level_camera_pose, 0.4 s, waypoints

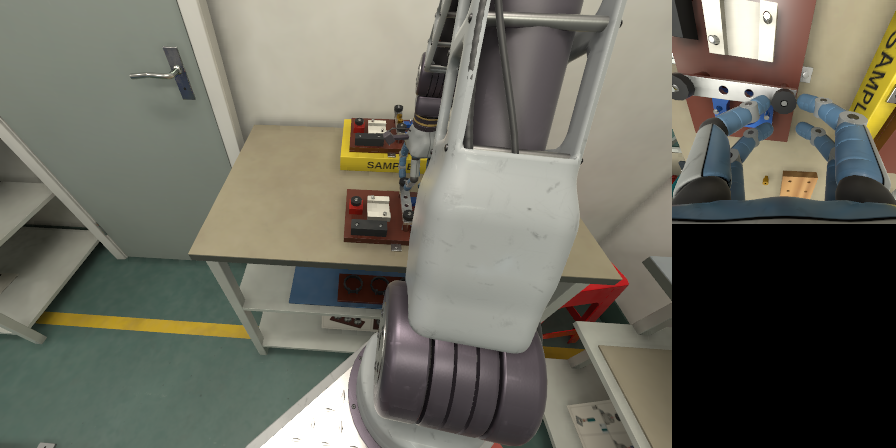R 194 466 577, 0 100 1, -10 -1 100, 29, tips 18 -23 146, 18 23 146, -18 22 146, -18 -21 146. Base. Camera 543, 0 74 67, 100 0 0
R549616394500600501490499600029t500500500i500500500m500500500r500500500 B500500500

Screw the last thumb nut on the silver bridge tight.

R546617398500600501410500544029
